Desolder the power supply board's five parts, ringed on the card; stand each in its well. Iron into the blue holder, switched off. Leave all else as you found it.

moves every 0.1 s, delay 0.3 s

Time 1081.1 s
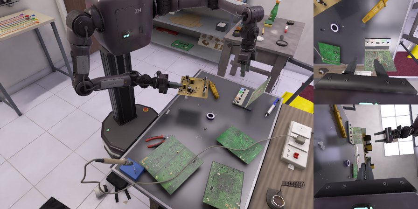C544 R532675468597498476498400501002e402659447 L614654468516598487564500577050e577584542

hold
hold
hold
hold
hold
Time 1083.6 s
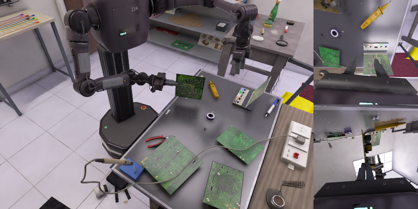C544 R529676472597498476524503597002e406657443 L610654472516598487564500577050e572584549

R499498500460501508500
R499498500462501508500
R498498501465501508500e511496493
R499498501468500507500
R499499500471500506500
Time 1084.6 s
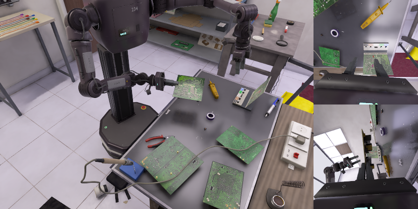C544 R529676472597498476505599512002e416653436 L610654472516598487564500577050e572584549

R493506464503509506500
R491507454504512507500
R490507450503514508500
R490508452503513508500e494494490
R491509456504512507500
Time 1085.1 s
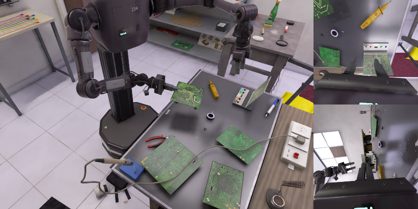C544 R527679459593508465493600504002e415652432 L610654472516598487564500577050e572584549

R492510460503510506500
R494514470501506503500
R496517479500503501500
R498516488
R499512493
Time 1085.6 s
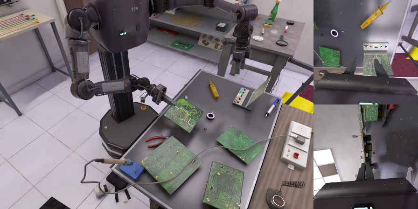C544 R523685435581525447479597514002e410649427 L610654472516598487564500577050e572584549

R499509498
R499507500500500500520
R499503501
hold
hold
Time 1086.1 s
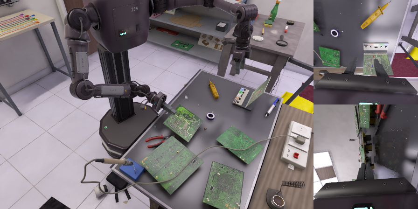C544 R523693429580527446478596515002e409649427 L610654472516598487564500577050e572584549

hold
R498500500
hold
hold
R499499500
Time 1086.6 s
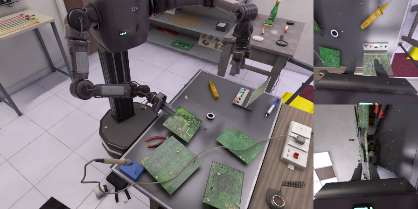C544 R523693430580527446478596515022e409649428 L610654472516598487564500577050e572584549

hold
hold
R498503501502500503500
R497507502504500506500
R496509502505500507500e500497495
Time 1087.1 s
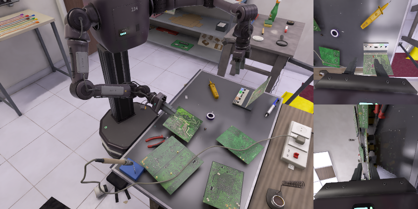C544 R522694429580526446478596515022e409649428 L610654472516598487564500577050e572584549

R496509502505500508500e500496494
R496508502505500507500
R496508502504500506500
R497507502504500505500
R498506501503500504500
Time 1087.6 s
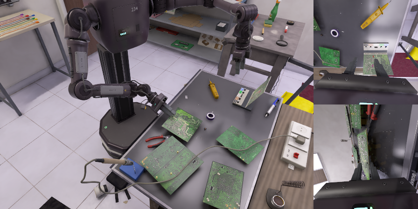C544 R521698430576540449467592522022e408648426 L610654472516598487564500577050e572584549

R497506501503500504500
R495504502503500504500
R488496508
R481487513500500500528
R480477513
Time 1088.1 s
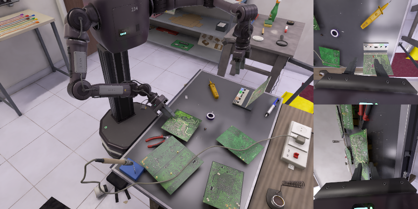C544 R520702431572550451459586529022e407647425 L610654472516598487564500577050e572584549

R481471512
R484469511e497496495
R487472509
R492479505
R495487503
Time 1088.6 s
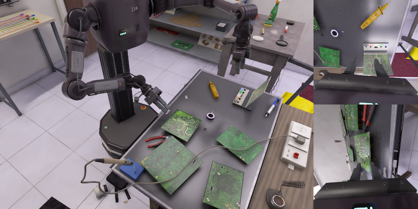C544 R511692437571551452458586529035e402646424 L610654472516598487564500577050e572584549

R497494502
R498498501
hold
hold
hold
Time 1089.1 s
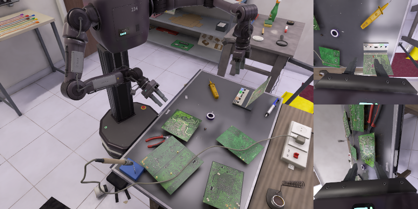C544 R508684439571551452458586529050e401645423 L610654472516598487564500577050e572584549

hold
hold
hold
hold
hold
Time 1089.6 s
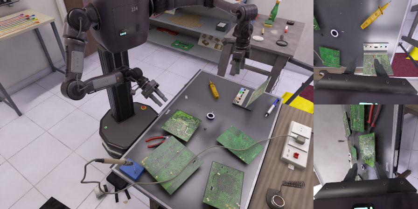C544 R508684439571551452458586529050e402645423 L610654472516598487564500577050e572584549

hold
hold
hold
hold
hold
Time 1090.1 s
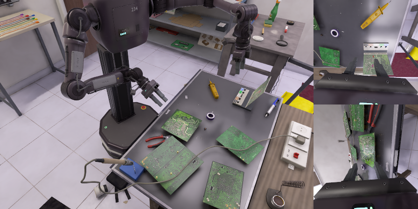C544 R508684439571551452458586529050e402645423 L610654472516598487564500577050e572584549

hold
hold
hold
hold
hold
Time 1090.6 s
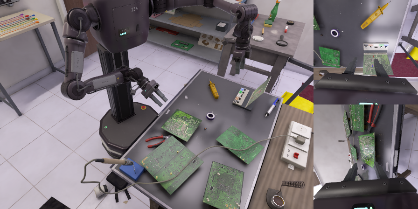C544 R508684439571551452458586529050e402645423 L610654472516598487564500577050e572584549

done
